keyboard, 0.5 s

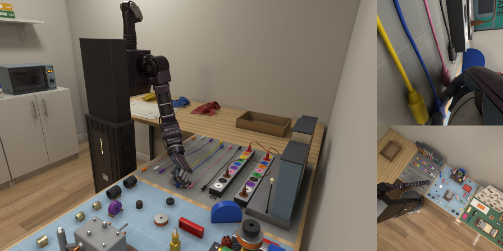R -26 489 685, -34 77 -54, 84 -1 -54, 2, tips 14 28 89, 15 49 91, 6 36 60, -8 34 53, -18 33 48. Base. Camera 490, 1 35 94, 100 -3 0

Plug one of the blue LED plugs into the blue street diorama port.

> r8 x2 thumb 0 1 0 index 0 -1 0 middle 0 0 -4 ring -1 0 -3 little 0 0 -3
